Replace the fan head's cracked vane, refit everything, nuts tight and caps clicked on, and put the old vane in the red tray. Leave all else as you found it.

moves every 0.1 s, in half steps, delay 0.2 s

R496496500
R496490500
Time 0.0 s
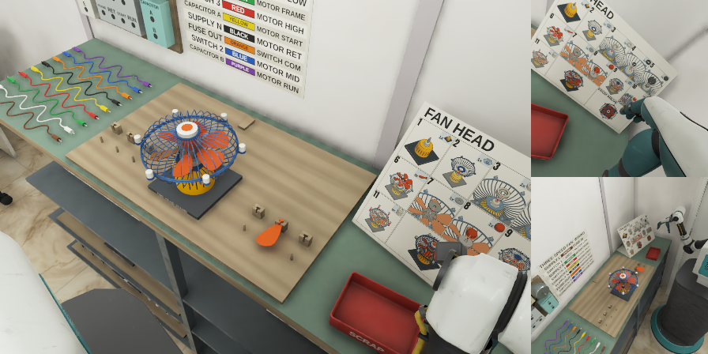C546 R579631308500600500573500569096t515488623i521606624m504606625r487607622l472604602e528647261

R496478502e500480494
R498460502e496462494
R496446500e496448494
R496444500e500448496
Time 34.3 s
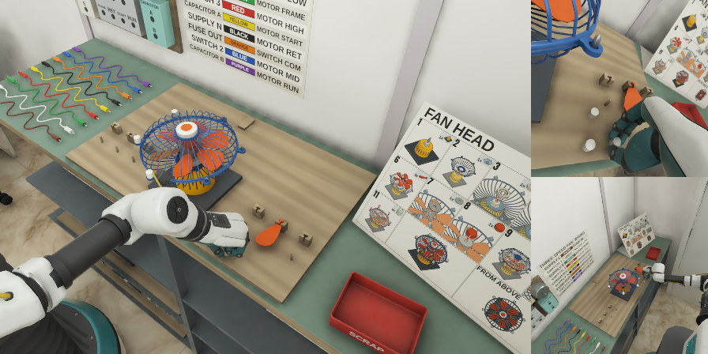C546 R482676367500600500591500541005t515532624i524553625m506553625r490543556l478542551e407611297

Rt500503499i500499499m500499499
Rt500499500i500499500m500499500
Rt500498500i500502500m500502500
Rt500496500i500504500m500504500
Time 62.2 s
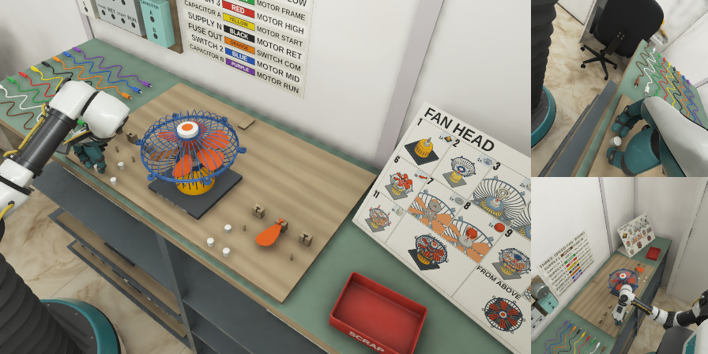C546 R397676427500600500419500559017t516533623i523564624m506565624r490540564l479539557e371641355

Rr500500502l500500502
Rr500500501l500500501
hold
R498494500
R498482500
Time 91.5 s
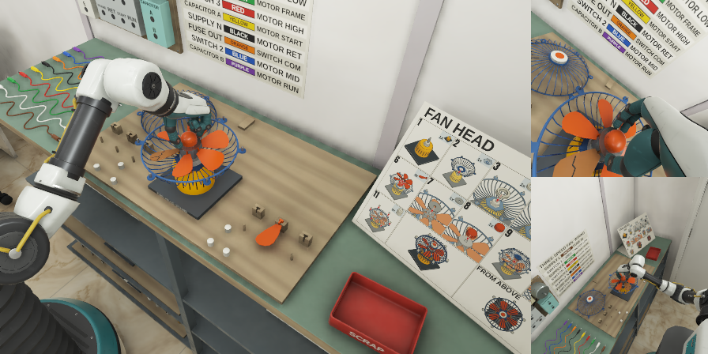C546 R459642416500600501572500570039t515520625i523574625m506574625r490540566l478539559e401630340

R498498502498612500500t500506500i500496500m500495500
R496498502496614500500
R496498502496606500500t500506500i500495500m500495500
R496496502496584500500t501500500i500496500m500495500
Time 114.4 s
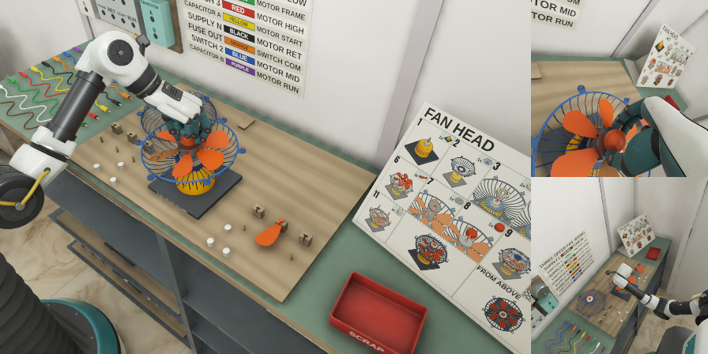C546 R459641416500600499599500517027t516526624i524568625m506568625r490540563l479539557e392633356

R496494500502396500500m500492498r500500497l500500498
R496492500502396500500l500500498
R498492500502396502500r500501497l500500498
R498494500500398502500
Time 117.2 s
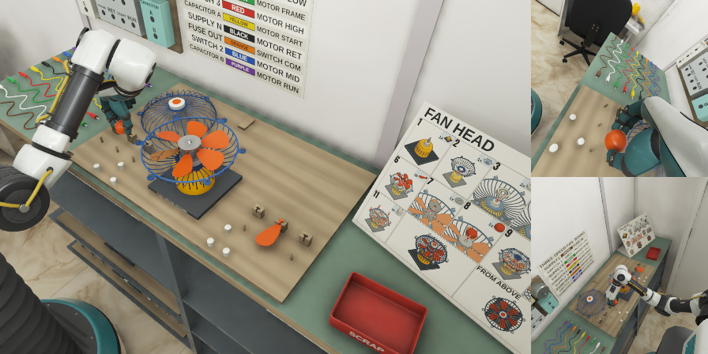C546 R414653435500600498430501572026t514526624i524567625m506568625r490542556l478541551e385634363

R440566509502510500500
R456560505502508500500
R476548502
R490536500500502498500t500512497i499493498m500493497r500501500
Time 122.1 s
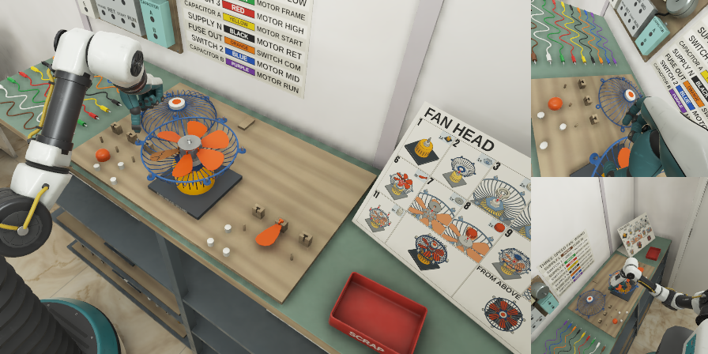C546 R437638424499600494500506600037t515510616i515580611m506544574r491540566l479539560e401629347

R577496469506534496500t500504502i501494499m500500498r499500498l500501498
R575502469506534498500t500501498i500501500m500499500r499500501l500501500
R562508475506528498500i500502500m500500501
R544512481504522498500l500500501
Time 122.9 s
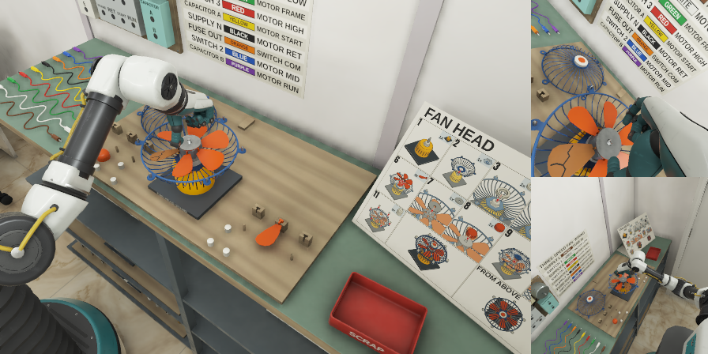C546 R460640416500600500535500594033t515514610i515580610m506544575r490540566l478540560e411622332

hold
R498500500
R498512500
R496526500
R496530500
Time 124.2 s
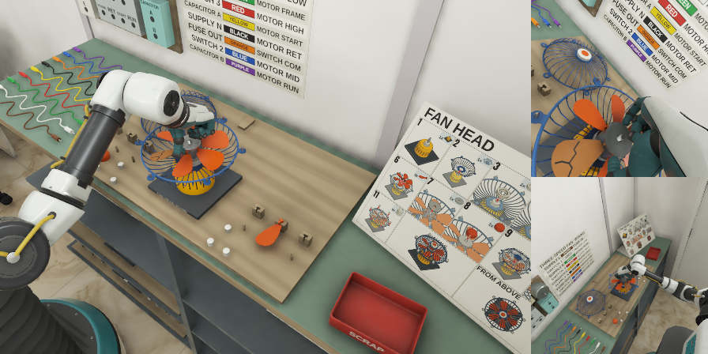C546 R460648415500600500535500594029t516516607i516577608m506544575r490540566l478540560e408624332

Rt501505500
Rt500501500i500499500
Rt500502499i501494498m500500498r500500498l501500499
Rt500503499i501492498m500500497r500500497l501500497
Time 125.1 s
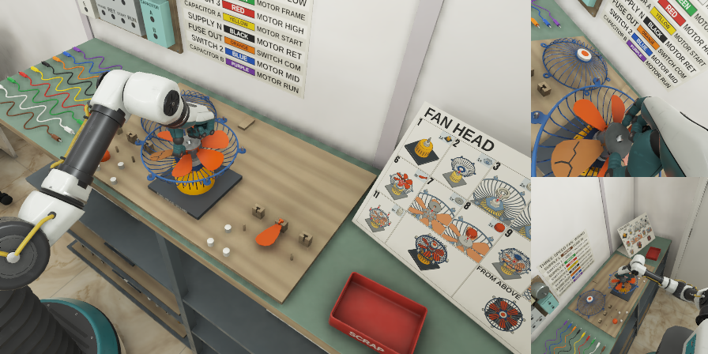C546 R460648415500600500535500594027t516518607i517576607m506544571r490540563l479540557e408624332

Rm500500497l500500498
Rm500500497r500501497l500501498
R498496500
R498494500m501500497r500501498l500501498
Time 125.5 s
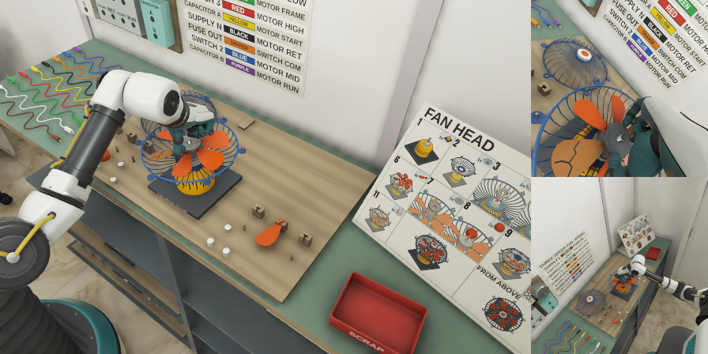C546 R460648415500600500535500594027t516518607i516576608m506544567r490540560l479540554e408624332

R498490500
R496486500m500501498r500501498l500501498
R496484500
R498484500
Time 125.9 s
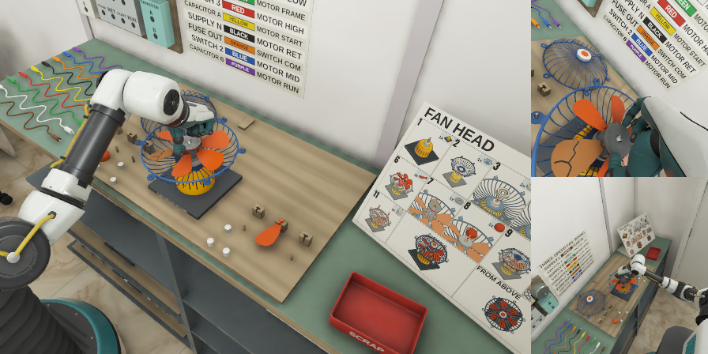C546 R460647415500600500535500594027t516518607i516576608m507544564r490541557l478541552e408624332

R498482500r500502499
R494478504502502500500
R478472518
R457468533502502498500
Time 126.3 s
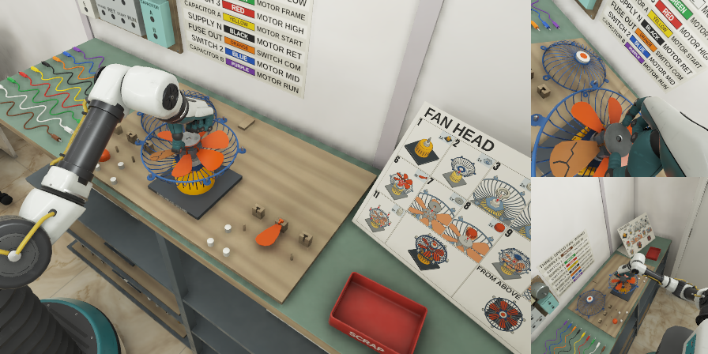C546 R460644415500600500535500594027t516518607i516576608m506545563r490543556l478542551e409623332

R435478553502502498500
R419492567502502500500
R413506572502500502500
R415520571502498502500
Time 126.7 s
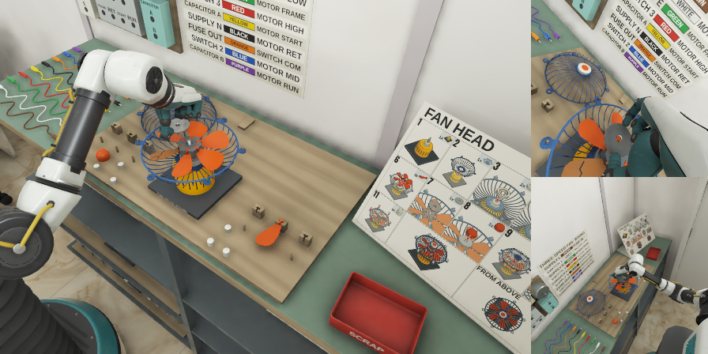C546 R450639424500600502537498593027t516518607i516576608m506545563r490543556l478542551e399630346

R429546559500498502500
R441572549498498502500
R455590537
R464596527498500498500
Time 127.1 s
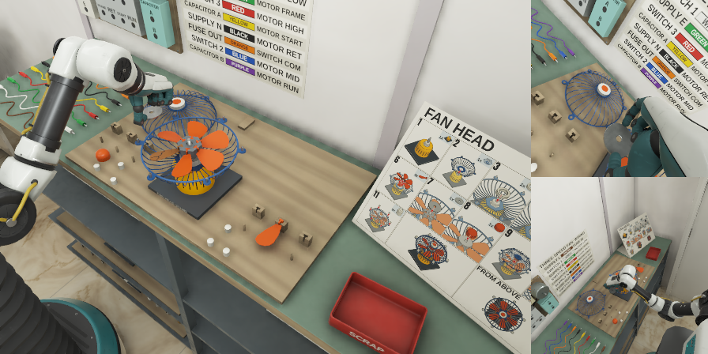C546 R433647438499600503536498593027t516518607i516576608m506545563r490543556l478542551e380637361

R474586520498500496500
R480570514498500496500
R488554508
R494536502t500504499i501496499
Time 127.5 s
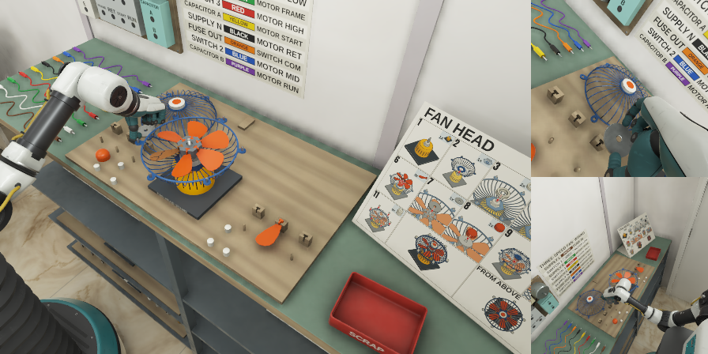C546 R427666444499600501536500593027t516518607i516576608m506545563r490543556l478542551e369639363

R498518500t500501500i500499500
Rt500499500i500501500
Rt499497501i499503501
Rt499495503i499506504
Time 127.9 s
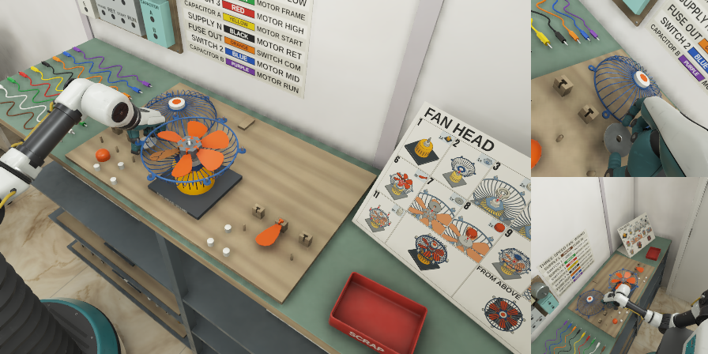C546 R426674445500600500536500593027t516518607i516576608m506545563r490543556l478542551e368640362

Rt499495504i499505504m500499502r500499502l500499501
Rm500499506r500498504l500499504
Rm500498507r500497505l501497504
Ri500499500m500499507r500498506l501499505
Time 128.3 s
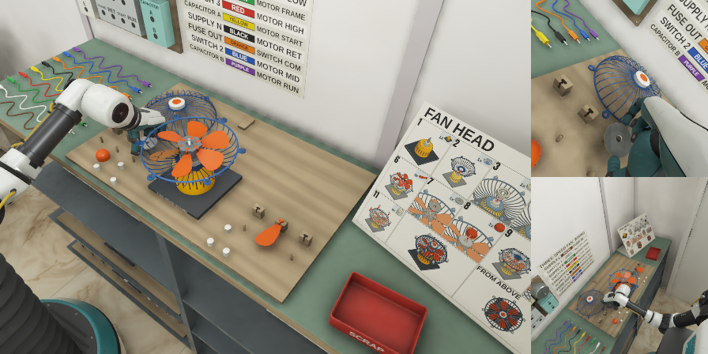C546 R426674445500600500536500593035t515513610i515582612m506544564r490543557l478541551e368640362

Rm500500505r500500504
Rm500501504r500500504l500500503
hold
Rm500500501r500500502l500500502
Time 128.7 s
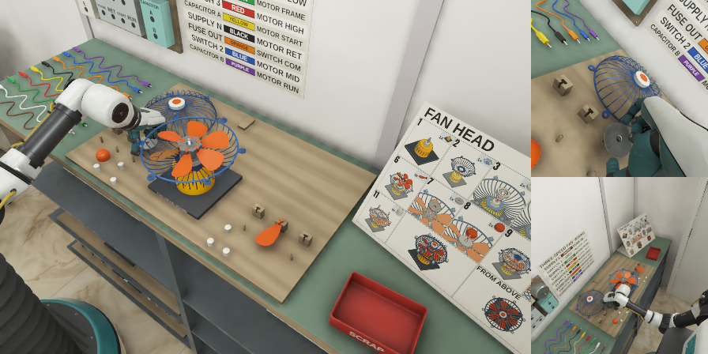C546 R426674445500600500536500593035t515512611i515581612m506543572r490541563l478540557e368640362

R498494500r500500502
R498476498498498500500l501500501
R500452498498494500500
R506426496494482498500
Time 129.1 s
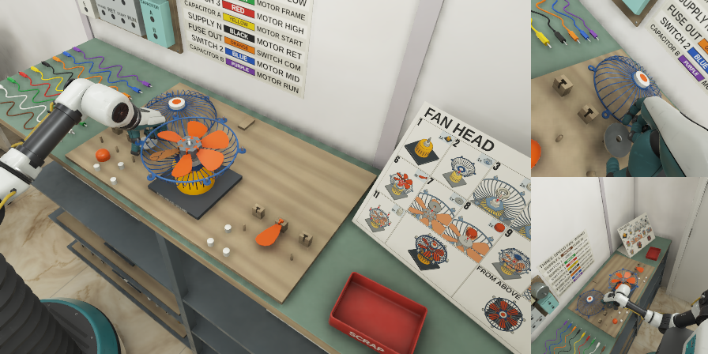C546 R426672444500600500535500594035t515512611i515581612m506544574r490540566l478539559e368639363

R512412490488472498500
R518402482486466498500
R520406472486464498500
R525420456486464496500
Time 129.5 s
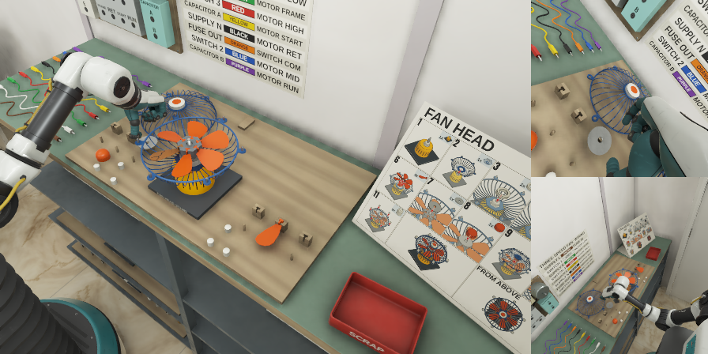C546 R429655442502600493518506598035t515512611i515581612m506543574r490540566l479539559e377636367

R529442440484464496500
R533466427482464496500
R535484421482464498500
R533496415482466498500
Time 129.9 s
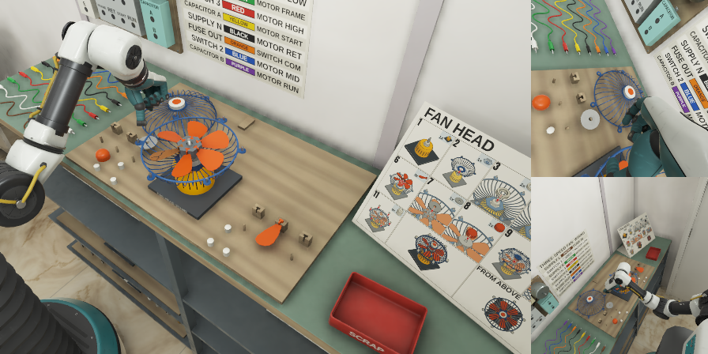C546 R436643430509598484492517598035t515512611i515581612m506543574r490540566l479539559e392631363

R529504415482466498500
R521510426484468500500
R515512444488474500500
R507508470492486500500
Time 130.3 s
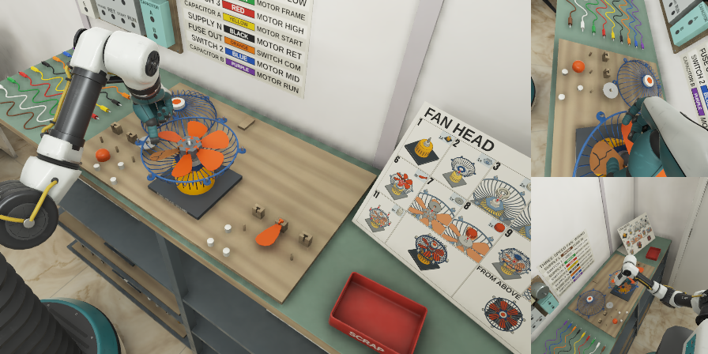C546 R443644412516595474468529590035t515512611i515581612m506543574r490540566l479539559e404627349

hold
hold
hold
hold
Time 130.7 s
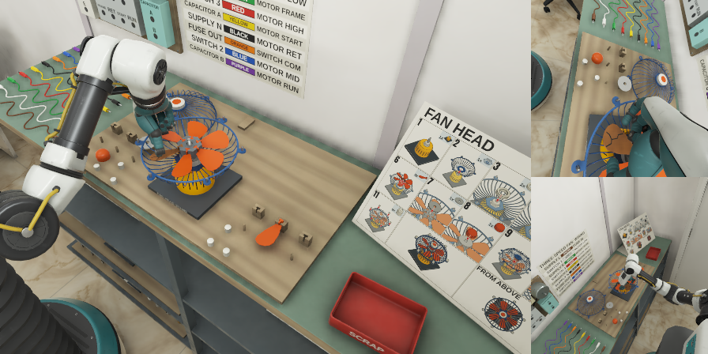C546 R444645408518594472463533587035t515512611i515581612m506543574r490540566l479539559e405626346

R496512502
R494526504500502500500
R496528502
R498520498
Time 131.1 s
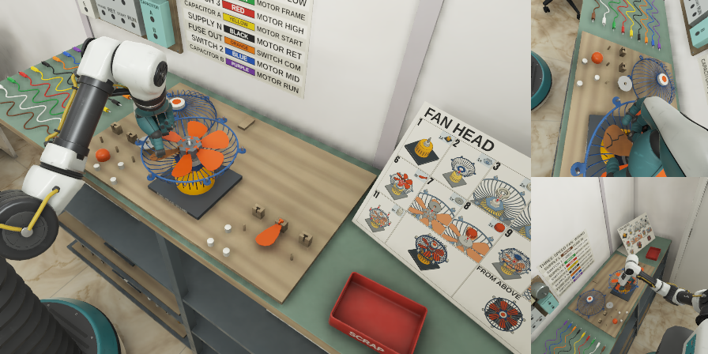C546 R444648409517594472463532587035t515512611i515581612m506543574r490540566l479539559e403627346

hold
R498500498
hold
Rt501505496i501495496
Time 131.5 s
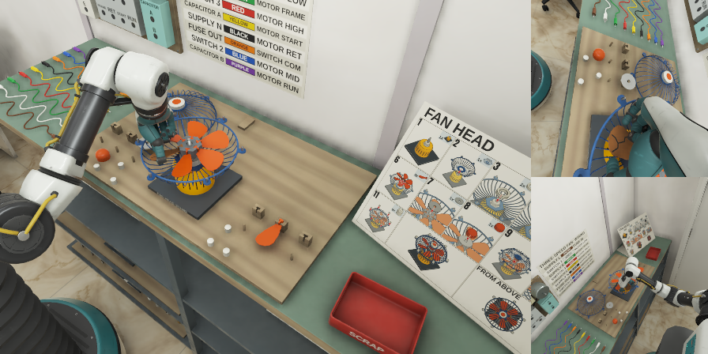C546 R444651408517594472463532587035t515512611i515581612m506543574r490540566l479539559e403628345

hold
Rt501504496i501496496
Rt501503498i501497498
Rt501505499i501495499
hold
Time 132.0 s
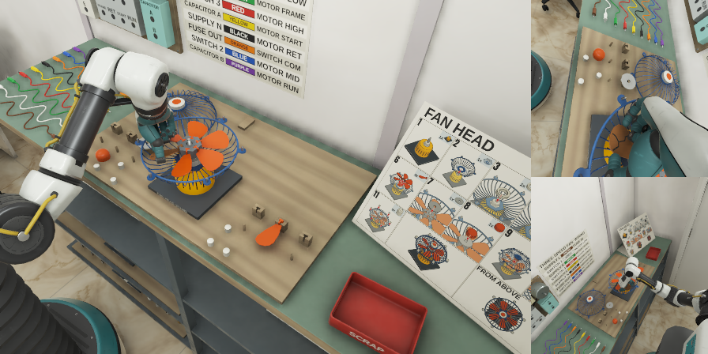C546 R444651408517594472463532587027t516518607i516576607m506543574r490540566l479539559e403628345

Rt500502500i500498500r500500499
Rt500504499i501496498m500500498r500500497l500500498
Rt500506499i501494498m500500497
Rm500500497r500500497l501500497
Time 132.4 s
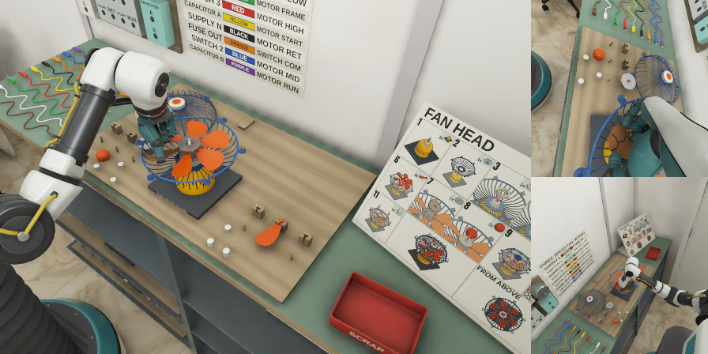C546 R444651408517594472463533587026t517518607i516575608m506543574r490540565l479539559e403628345

Rt500507498i501493498m500500497r500500497
Rm500500497l501500498
Rm500500497r500500497l500500498
hold
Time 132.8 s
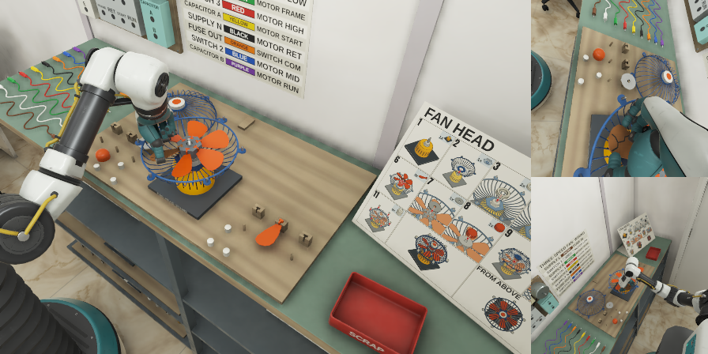C546 R444651408517594472463533587026t517519607i517575608m506544570r491540562l480539556e403628345

Rm500500497r500500497l500500498
hold
R498494500502500498500m500500497r499501497l500501498
R496492500502500496500
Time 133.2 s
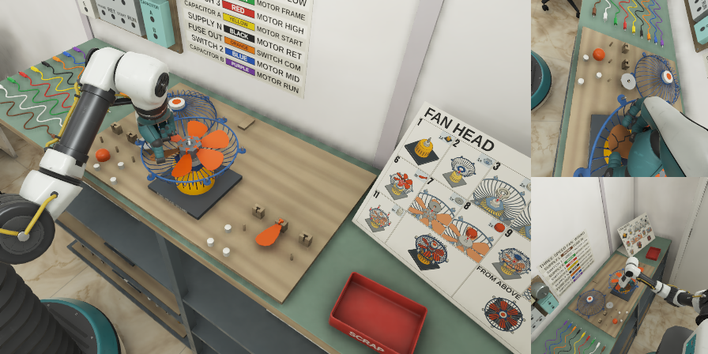C546 R444651408517594472463532587026t517519607i516575608m506544566r491540559l479539553e403628345

R496490500502500496500m500501498
R496488500502500496500m500501498r500501499l500501499
R498484500502500496500
R498484500
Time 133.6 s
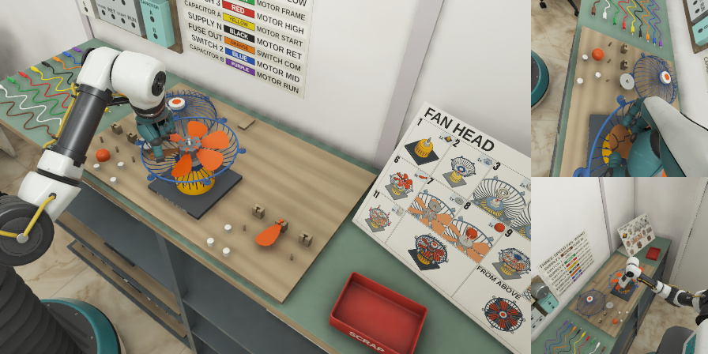C546 R444650408520594474464532588026t517519607i517576608m506544564r490541557l478541552e402628344

R498484500500500498500r500502499l500501499
R498482500500500498500
R498480500
R496480500
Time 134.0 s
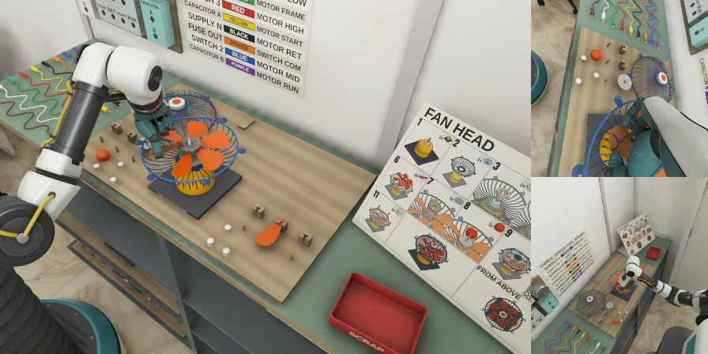C546 R444647408521594474465532588026t517519607i517576608m506545563r490543556l478542551e403628344

R496478500
R498480500
hold
hold
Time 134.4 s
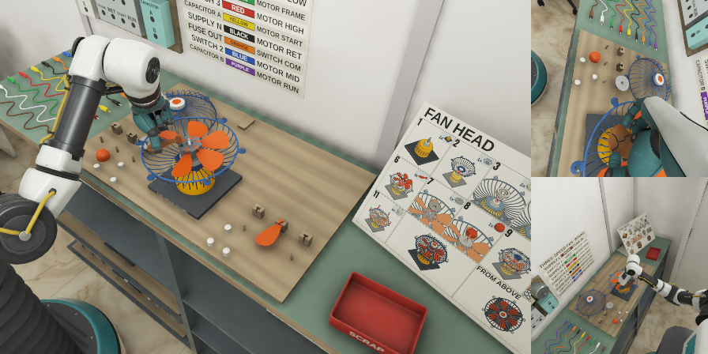C546 R444643408521594474465532588026t517519607i517576608m506545563r490543556l478542551e405627345

hold
hold
R502480498502510498500
R510466494506522498500
R522464486508530496500
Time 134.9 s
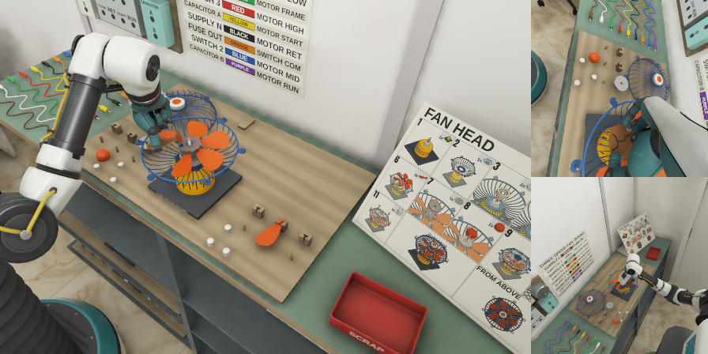C546 R444642408521594474467532589026t517519607i517576608m506545563r490543556l478542551e405626344

R530474481508534496500
R536480479508536496500
R540486477506538496500
R542492477506538496500
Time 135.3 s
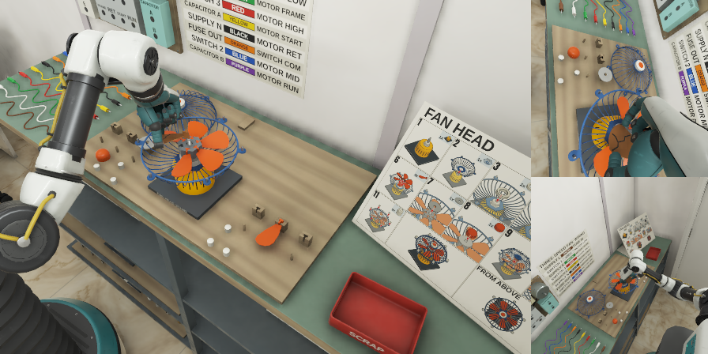C546 R451636405517595475491527596026t517519607i517576608m506545563r490543556l478542551e411621335

R544498477506538496500
R548502475506538496500
R550504473506538496500
R552508473508538496500
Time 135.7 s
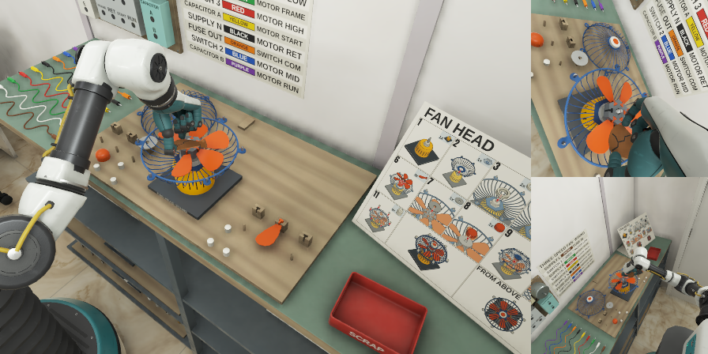C546 R461636399512596475519523595026t517519607i517576608m506545563r490543556l478542551e415616326

R554512473508538496500
R555512471506538496500
R555514469506538496500
R555518471506536496500
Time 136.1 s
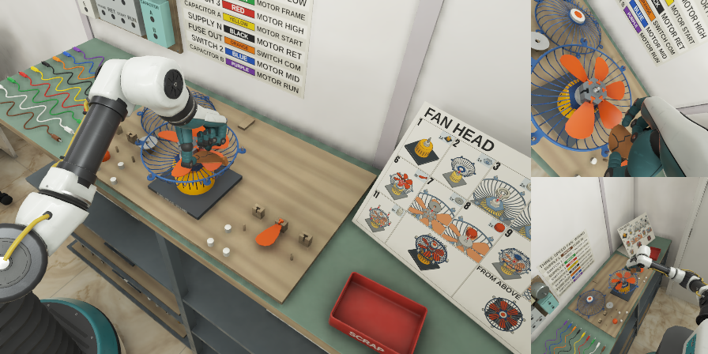C546 R473639393507597477546517587026t517519607i517576608m506545563r490543556l478542551e417612320

R555520469506538496500
R553520469506538496500
R553522467508538496500
R553522465508536496500
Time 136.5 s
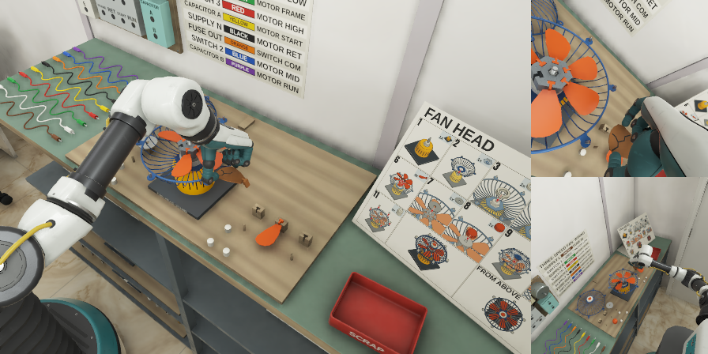C546 R484643387503598480567513573026t517519607i517576608m506545563r490543556l478542551e418611318

R553522465506536496500
R551524465506538496500
R549526465508538496500
R547526461508538496500
